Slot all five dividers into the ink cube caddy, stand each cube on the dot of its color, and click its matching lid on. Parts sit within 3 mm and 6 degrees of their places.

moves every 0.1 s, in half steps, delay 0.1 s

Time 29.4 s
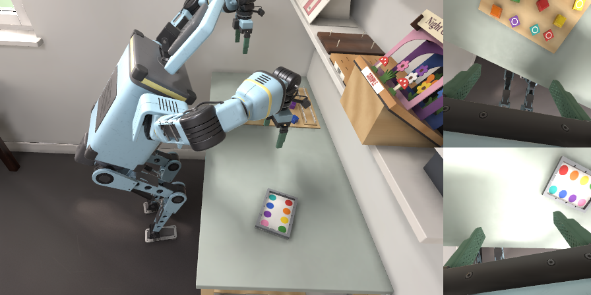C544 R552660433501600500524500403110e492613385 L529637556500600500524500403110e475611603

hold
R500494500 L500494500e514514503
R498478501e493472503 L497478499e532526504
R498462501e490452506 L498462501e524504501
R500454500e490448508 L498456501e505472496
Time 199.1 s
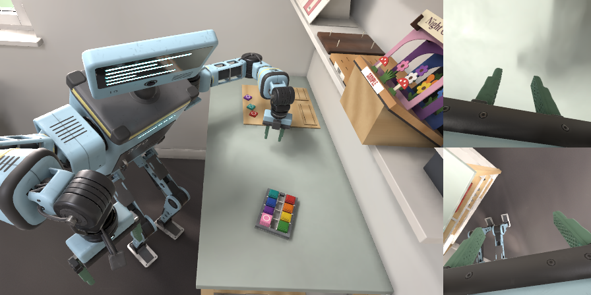C544 R449649315500600499437500422110e375599336 L564699474500600499597499477047e541652544

L521502608500496500500
L521502608500494500500
L519504609
L519504609503496501500e441494550
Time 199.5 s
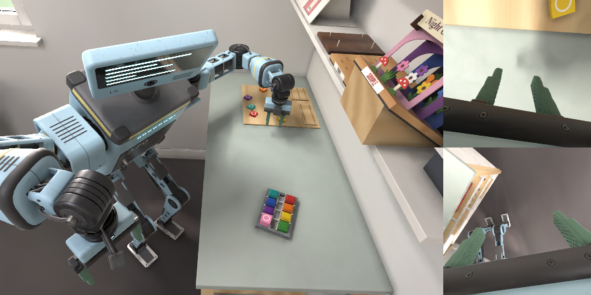C544 R449649315500600499437500422110e375599336 L569700498501600499598499480047e527649560

L520504606503494501500
L520504606500494500500
L518504607500496500500
L518504607500496500500
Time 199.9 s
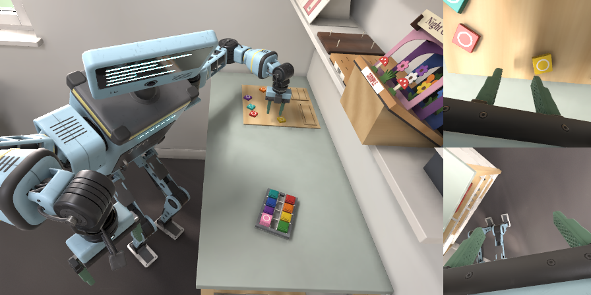C544 R449649315500600499437500422110e375600336 L573701522500600499599500484047e515648569

L520506606500496500500e463502520
L520506606502496499500
L520506606502496499500
L519506605500494500500
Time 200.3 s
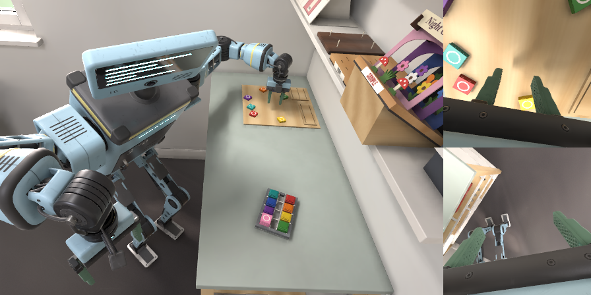C544 R449649315500600499437500422110e375599336 L577702546500600500599500487047e506647574

L520506606
L518508607502496499500e496504502
L520510606502496499500e507506497
L519510600500496500500e517508493
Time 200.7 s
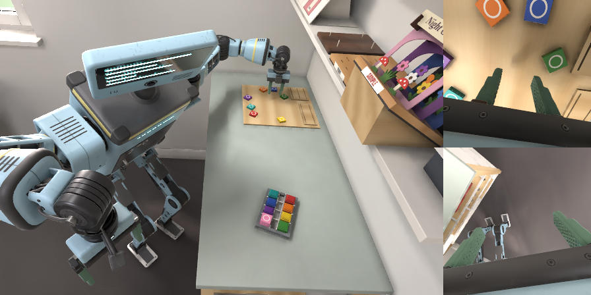C544 R449649315500600499437500422110e375600336 L581704569500600500600500490047e504646575

L518512592500496500500
L514514576502496499500
L511514554
L508510529
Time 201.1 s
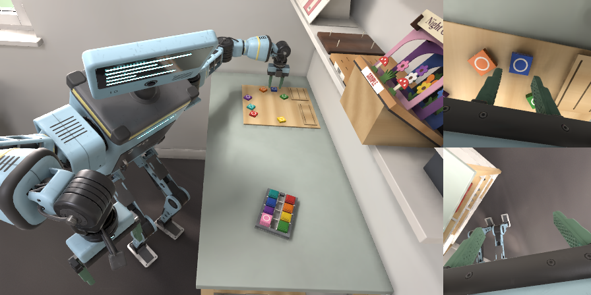C544 R449649316500600499437500422110e375600336 L584706589500600500600500493047e509647573

L505504511
hold
L500500500
hold
L499506498500496500500
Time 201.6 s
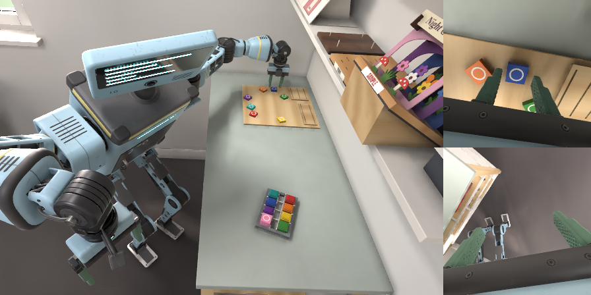C544 R449649315500600499437500422110e375600336 L585707591500600500600500493047e511648572

L499516498500494500500
L499522498500494500500
L500522500
L500516500
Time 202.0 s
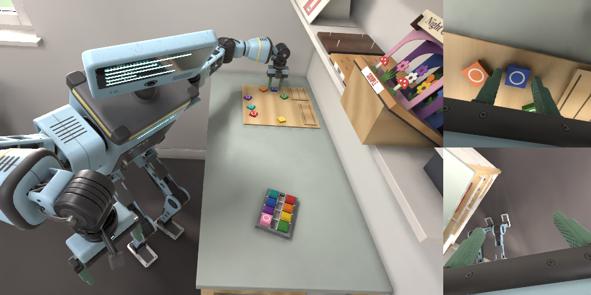C544 R449649315500600499437500422110e375600336 L584711591500600500600500497047e510648572

hold
hold
L500500500500500500460
L500500500500500500460
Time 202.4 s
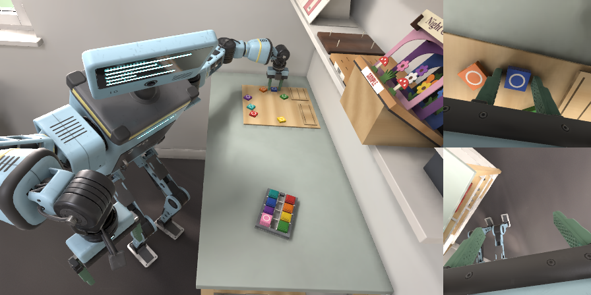C544 R449649315500600499437500422110e375600336 L584712591500600500600500497047e511648572

L500500500500500500460
L502500499500500500466
L500496500
L500484500
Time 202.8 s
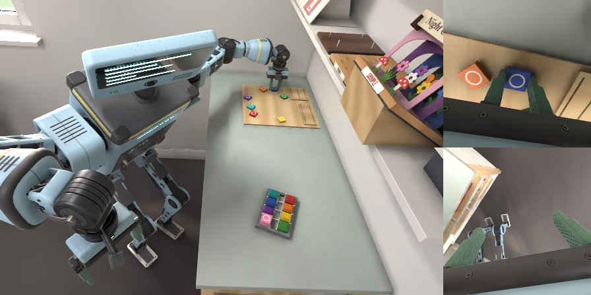C544 R449649315500600499437500422110e375600336 L585712591500600500600500497033e511648572

L498474494
L493470457500502500500
L486470419500504500500e469500515
L482476399500506500500
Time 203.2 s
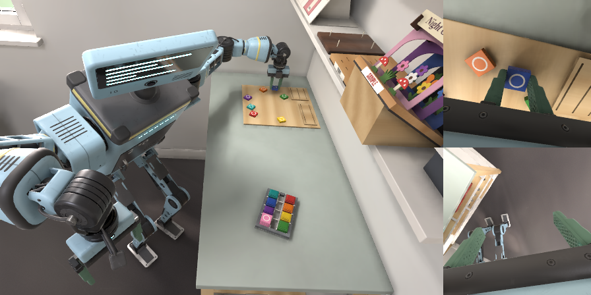C544 R449649316500600499437499422110e375600336 L584707584500600500600500496033e509647573

L483484395
L483490390498504501500
L482492388498506501500
L480492389498506501500e509504496
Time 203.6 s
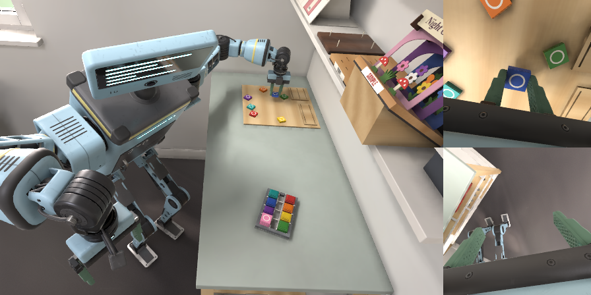C544 R449649315500600499437499422110e375600336 L580703561501600500600499492033e504646575

L481492391500506500500e519508492
L483492390500506500500e527504487
L483494390499506503500e533504484
L482496388499506503500
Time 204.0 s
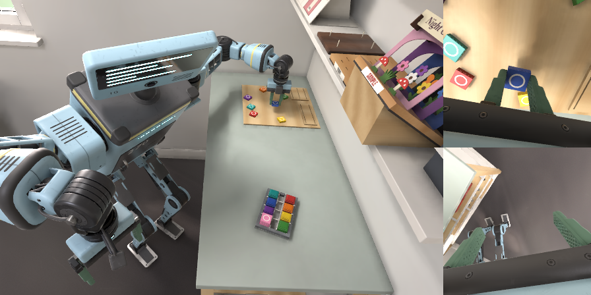C544 R449649315500600499437499422110e375600336 L576702537501600501599499487033e508647573

L484494388500506500500
L483498390500506500500
L482496388498506501500
L481496391498504501500
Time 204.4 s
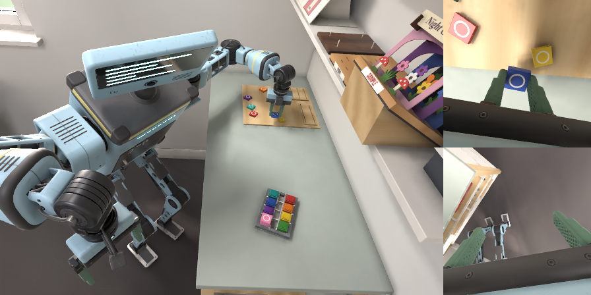C544 R449649315500600499437499422110e375600336 L572700512501600500599500483033e518648568

L481496391500504500500
L483496390500506500500
L482498388500506500500
L482498388497506499500e562506429
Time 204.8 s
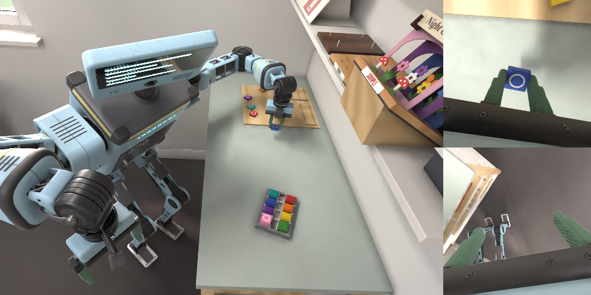C544 R449649315500600499437499422110e375600336 L569700488500600500598500479033e531650557

L481498391498506501500e557506423
L483496390500506500500e556508414
L482500388500506500500e552510405
L482498388499506498500e544506406
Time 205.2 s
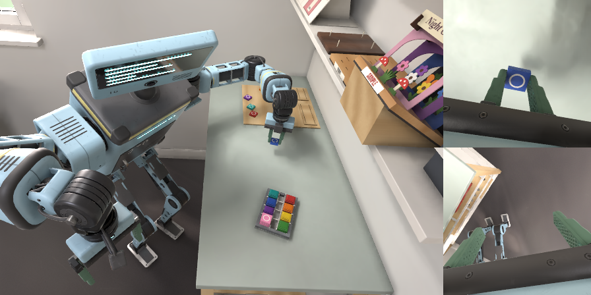C544 R449649315500600499437499422110e375600336 L565699463500600500597500475033e544652539

L480500389499506498500
L480500389498506501500
L483500390498506501500
L483502390
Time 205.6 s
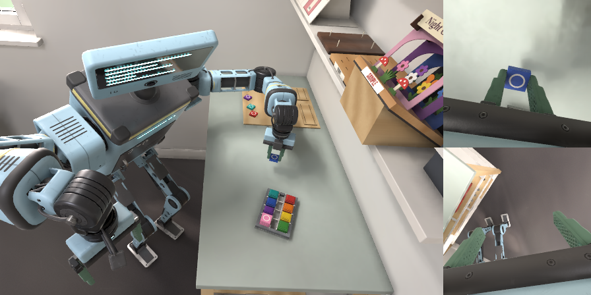C544 R449649315500600499437499422110e375600336 L561699439500600500596500471033e553654517

L481502391499504498500
L480502389499506498500
L481504391500506500500e493496393
L482506397498506501500e487494399
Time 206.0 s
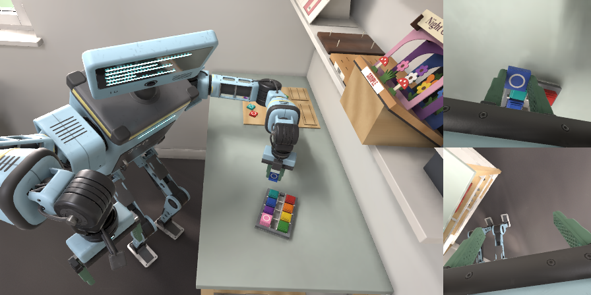C544 R449649315500600499437499422110e375600336 L557700414501600500594499467033e555655493

L484508407497506499500e482496410
L489510431
L493510455
L498508479500502500500
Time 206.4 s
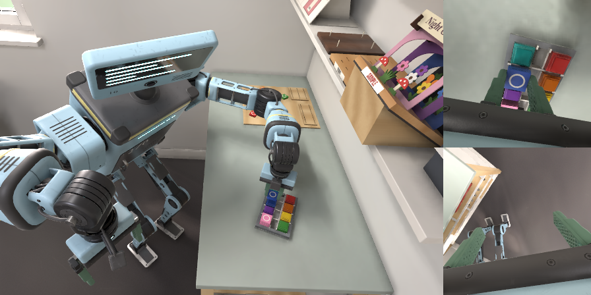C544 R449649315500600499437499422110e375600336 L554701396501600499593499464033e552654474

hold
hold
hold
L501510502
L501520502
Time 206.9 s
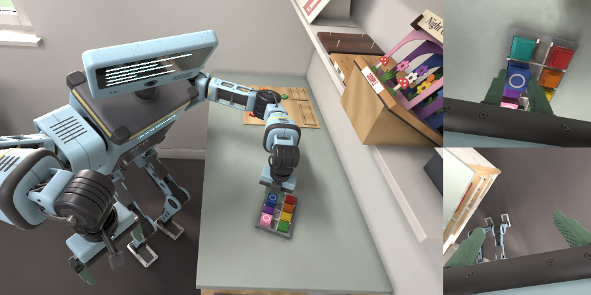C544 R449649315500600499437499422110e375600336 L554702395501600500593499463033e551654471

L500524500
L500520500
L500520500
L500524500
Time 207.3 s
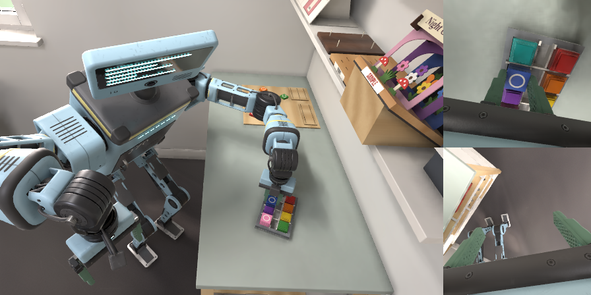C544 R449649315500600499437500422110e375600336 L554706395501600499593499463033e551656471

L500524500500500500500
hold
L500512500
L498502501
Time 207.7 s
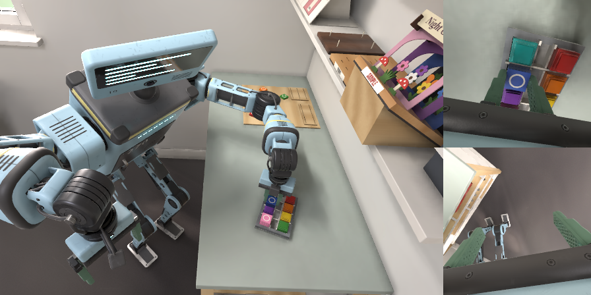C544 R449649316500600499437500422110e375600336 L554707395501600499593498463033e551657472

L498500501
hold
hold
L500500500500500500517
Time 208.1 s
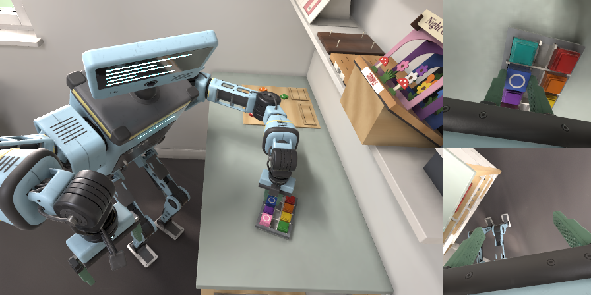C544 R449649315500600499437500422110e375600336 L554706395501600499593499463033e551657472

hold
hold
hold
L500492500
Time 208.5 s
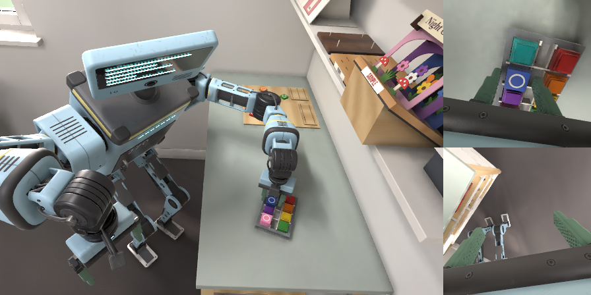C544 R449649315500600499437500422110e375600336 L554707395501600499593499463050e551657472

L500478500
L503470523500496500500
L506472562500490500500
L511480595500486500500
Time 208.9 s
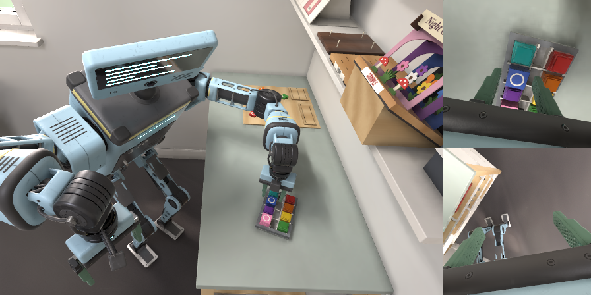C544 R449649315500600499437500422110e375600336 L555702398501600499594499465050e551655473

L512488608500482500500
L509494611501482502500
L508496609501482502500
L511498610501482502500
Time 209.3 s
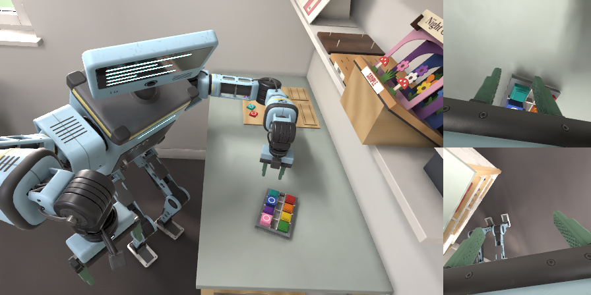C544 R449649315500600499437500422110e375600336 L556699422501600499597499478050e555655495

L511500610501482502500
L509500611503482501500e481490605
L508500609502482499500
L510500608500482500500
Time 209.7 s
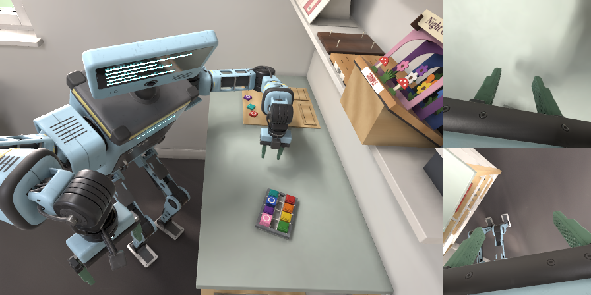C544 R449649316500600499437500422110e375600336 L558699446501600499600499491050e552654519

L509502611501482502500
L510500608501482502500
L510502608501482502500
L509502611500484500500
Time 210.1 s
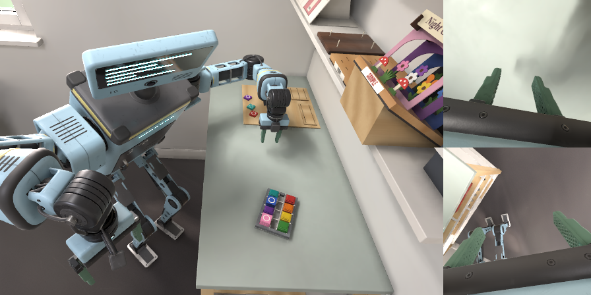C544 R449649315500600499437500422110e375600336 L560699470501600499600499505050e543653542

L509502611502482499500
L508502609503482501500
L510502608501482502500
L510504608500482500500e427490558
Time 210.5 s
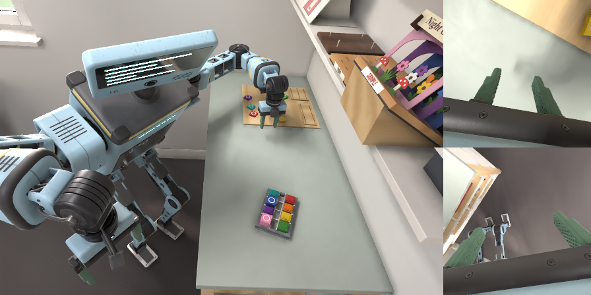C544 R449649315500600499437500422110e375600336 L562700494500600500598500519050e527649560

L511504610500482500500
L508504609500482500500
L509506611502482499500
L510504608500484500500
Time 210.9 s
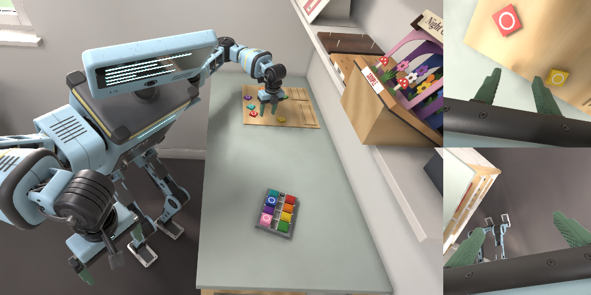C544 R449649316500600499437500422110e375599336 L563700518501600499595500532050e511647572

L508504609501482502500e446496522
L507506607500482500500e451500518
L510506608502482499500e459500515
L510506608502482499500e463496511
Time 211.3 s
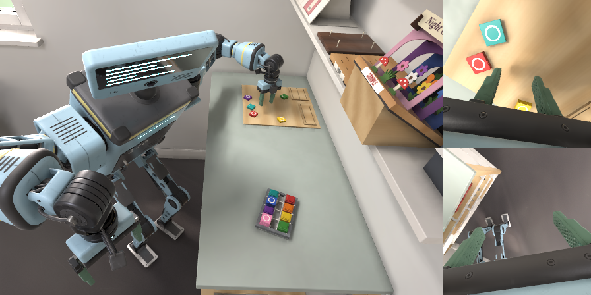C544 R449649315500600499437500422110e375600336 L565702543500600499590500545050e498645577

L510508608500482500500e471496508
L507508607500482500500e483502505
L509508607500482500500e486500503
L508512605502484499500e496502502
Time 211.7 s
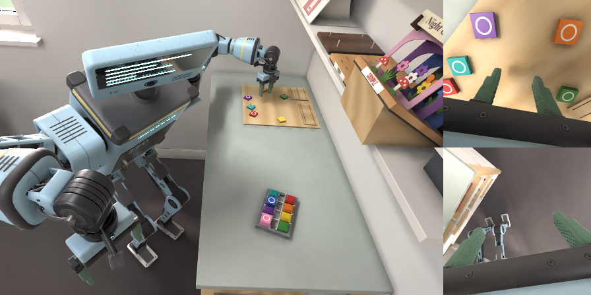C544 R449649315500600499437500422110e375600336 L567703567500600499582500557050e492645579

L509514596502484499500e502502499
L508514577502488499500e510502498
L506514556502492499500e510504498
L504510531500494500500e504504498
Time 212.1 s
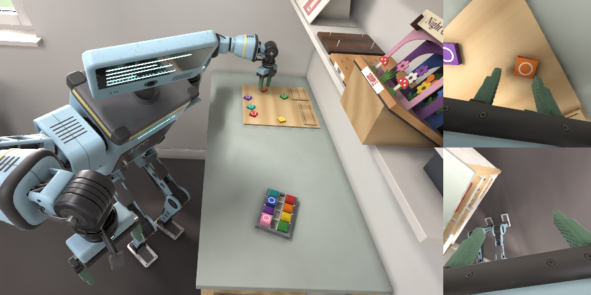C544 R449649315500600499437500422110e375600336 L568706586500600500576500565050e492645579

L501504513
hold
hold
hold
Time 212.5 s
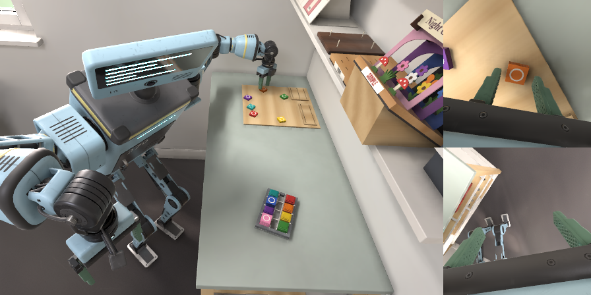C544 R449649315500600499437500422110e375599336 L569707589500600500575500566050e493646579

hold
L500512500
L500522500502502499500
L502524499
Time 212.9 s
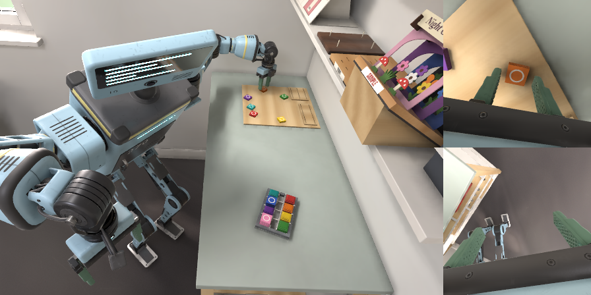C544 R449649315500600499437500422110e375599336 L569709589500600500575500566050e493646579

L500520500500500500500
hold
hold
hold
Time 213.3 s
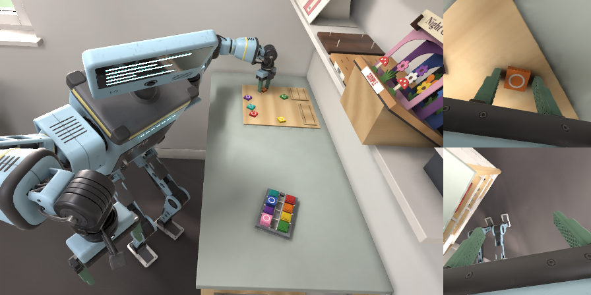C544 R449649315500600499437500422110e375599336 L569712589500600500575500566050e493647578

L500500500500500500460
L500500500500500500460
L500500500500500500460
L500500500500500500465
hold
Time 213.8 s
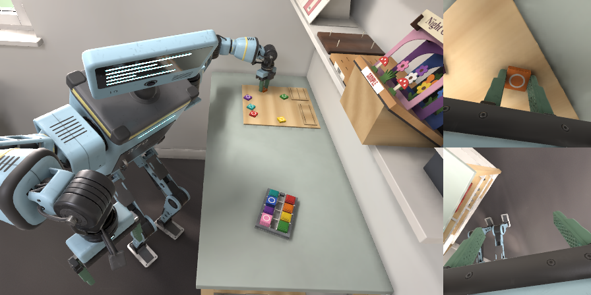C544 R449649315500600499437500422110e375599336 L569712589500600500575500566033e493647578

hold
L500498500
L500494500
L499488483500502500500
L499482451500508500500e496500502
L499478423500514500500e496502502
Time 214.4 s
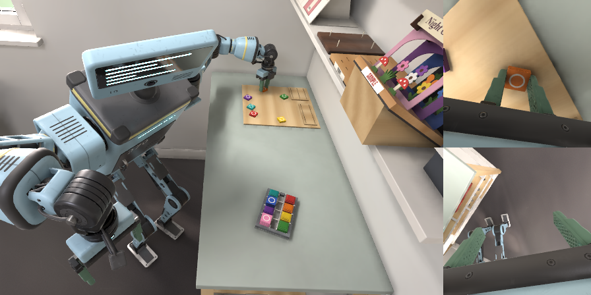C544 R449649316500600499437499422110e375599336 L569710586500600500576500565033e493646579

L500480405500516500500
L499484397500516500500
L500488394498516501500
L501490392498516501500e521502493
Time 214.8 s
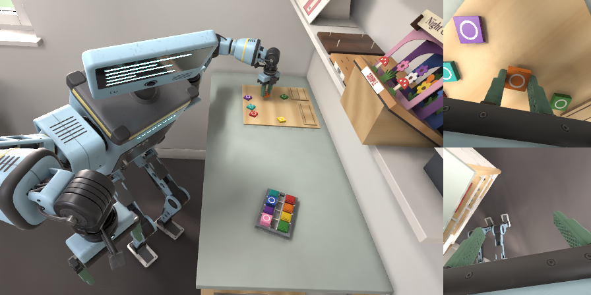C544 R449649315500600499437499422110e375600336 L569706565501600501583499555033e493645579

L500492394500516500500e531508492
L500490394500518500500e535508490
L500492394498518501500
L500494394498516501500
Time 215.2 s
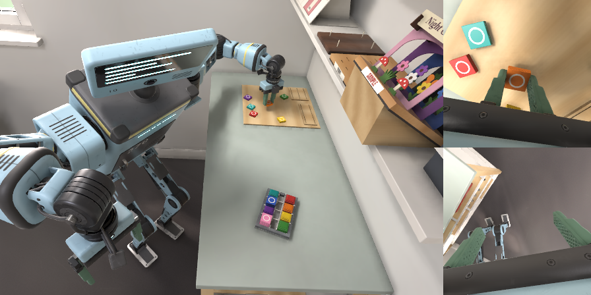C544 R449649316500600499437499422110e375599336 L569704541501600500590499544033e499646577

L499492392500516500500
L499492392500518500500
L500494394500518500500
L500494394498516501500
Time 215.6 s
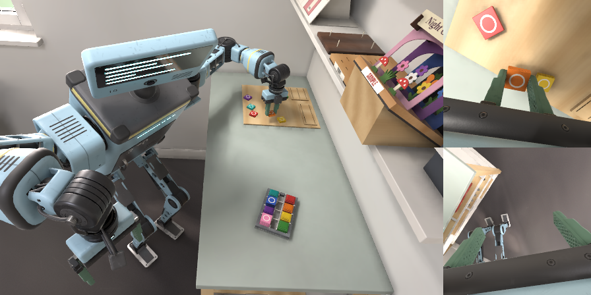C544 R449649315500600499437499422110e375599336 L569702517501600500595499532033e511647571

L500494394498516501500
L498496390500516500500
L499496392500516500500
L500496394500518500500
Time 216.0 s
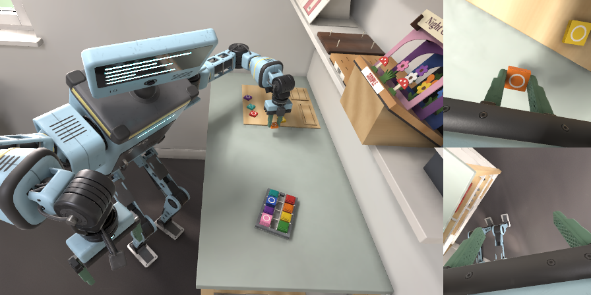C544 R449649315500600499437499422110e375599336 L569701494500600500598500520033e527649561

L499494392499518498500
L499496392499516498500
L499496392500516500500e557508412
L499496392500518500500e551506408
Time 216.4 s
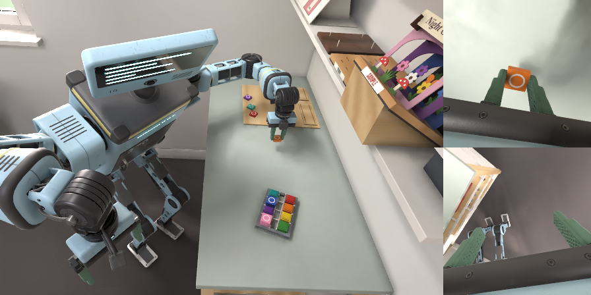C544 R449649315500600499437499422110e375599336 L569701470501600500600499507033e541652544

L499496392498518501500e543504409
L499498392498516501500e537502405
L500498394499516498500
L498498395499518498500
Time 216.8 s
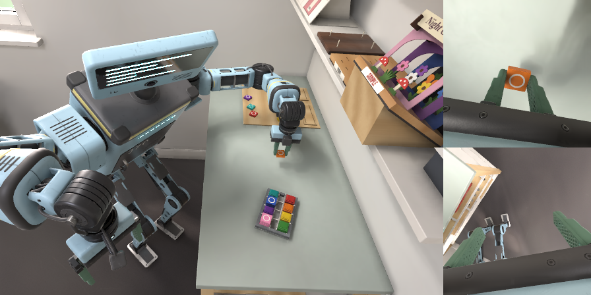C544 R449649315500600499437499422110e375600336 L569700446500600500600500494033e551653523

L497498393499518498500
L499500392500516500500
L499500392500516500500
L497500393497516499500
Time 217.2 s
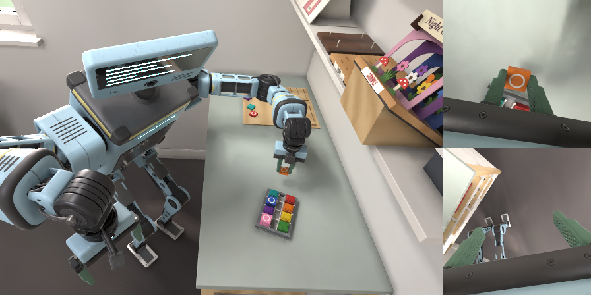C544 R449649315500600499437499422110e375600336 L569700423500600500598500481033e555654500

L498502395497516499500
L499504399499516498500
L499506403499516498500
L499508423499512498500
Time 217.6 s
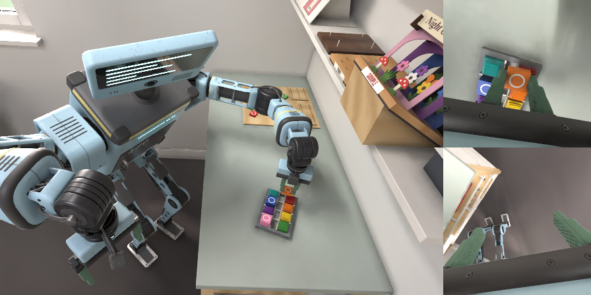C544 R449649315500600499437499422110e375600336 L569700400501600500595499469033e552653477

L499510444498508501500
L500508470498506501500
L502506488
hold
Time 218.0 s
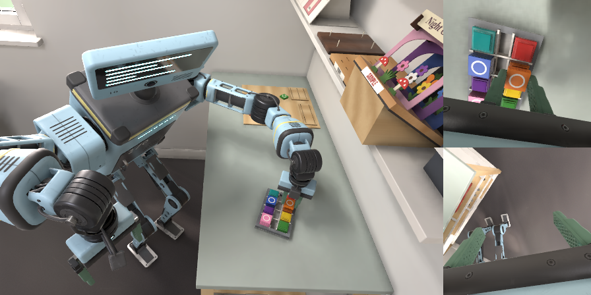C544 R449649315500600499437499422110e375600336 L569702389500600499593499463033e548653463

L501500502
hold
L501504502
L500514500
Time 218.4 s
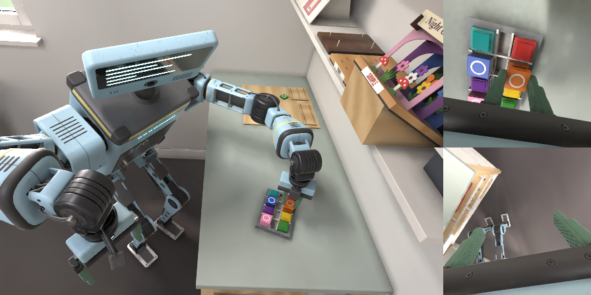C544 R449649315500600499437500422110e375600336 L569702389501600499593499463033e548653463

L500522500499500498500
L500524500
L500522500
L500522500
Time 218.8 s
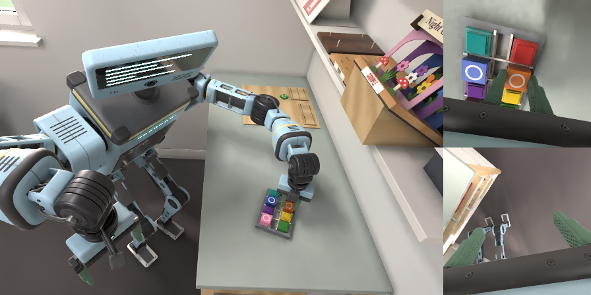C544 R449649315500600499437500422110e375600336 L569706389502600499593498463033e548655464

L500524500
hold
L500518500
L500508500
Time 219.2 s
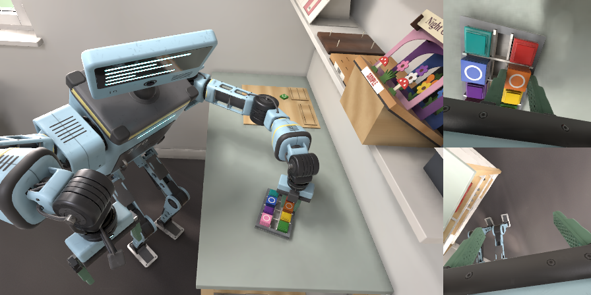C544 R449649316500600499437500422110e375600336 L569706389502600498593498463033e548656464

L500502500
hold
L500500500
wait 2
L500502500500500500517
